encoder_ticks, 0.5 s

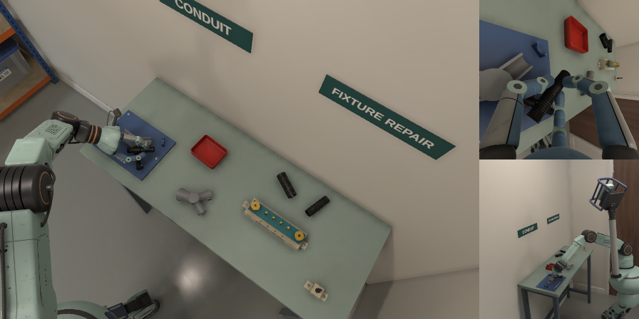R joints -70 56 75 116 -74 12, 369 485 78, 71 -37 -59, -13 -90 41, 18, tips 0 -18 147, 13 7 145, -16 10 147. Torso joints 287. Base. Camera 373 -82 1079, 24 34 -91, 87 -49 5
1257,2686,2899,3371,1201,2179,18,0,-18,147,13,7,145,-16,10,147,287,0,0,2048

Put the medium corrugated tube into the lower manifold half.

1299,2811,2676,3382,1191,2073,2,0,-13,145,11,6,144,-10,3,143,287,0,0,2048
